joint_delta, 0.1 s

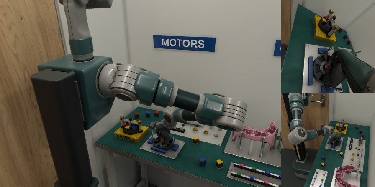R joints 42 67 -85 121 41 -36 15, 370 -152 18, -1 -9 -100, 61 79 -7, 8, tips 17 31 107, 18 62 108, 7 45 63, -10 43 56, -22 42 50. Torso joints 769. Base. Camera -541 -541 737, 80 44 -41, 46 -89 -7

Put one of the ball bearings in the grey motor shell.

R496497499494495504501492t500505497i501494497m500499500r500500500l500500500 B500500500
